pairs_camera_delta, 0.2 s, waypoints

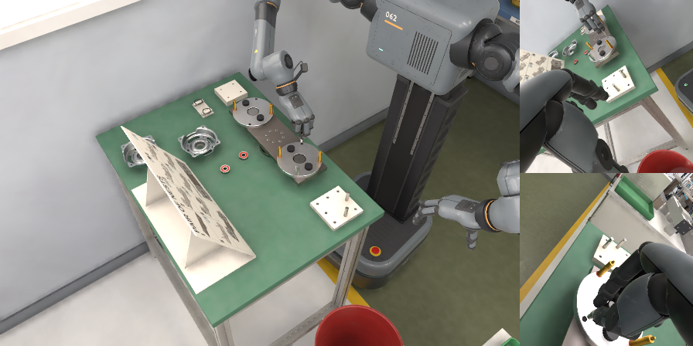R 133 -129 1392, 6 67 74, 50 62 -60, 0, tips 17 37 123, 24 51 124, 6 55 124, -13 42 57. L 427 125 1015, 3 62 78, 68 56 -47, 96, tips 17 13 122, 29 -106 123, 6 -107 125, -18 -107 121. Base. Camera 1124, -3 -62 -78

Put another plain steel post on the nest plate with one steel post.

R: position x=+1 y=+4 z=+6 rotation rx=+0.0 ry=-0.2 rz=+0.0 thumb thumb_x=+1 thumb_y=+8 thumb_z=-2 index index_x=+0 index_y=-3 index_z=-1 middle middle_x=+0 middle_y=-5 middle_z=-3 ring ring_x=+0 ring_y=-1 ring_z=+1 | L: position x=+0 y=+0 z=+0 rotation rx=+0.0 ry=-0.2 rz=+0.0 | base forward=+0 left=+0 turn_left=+0.0
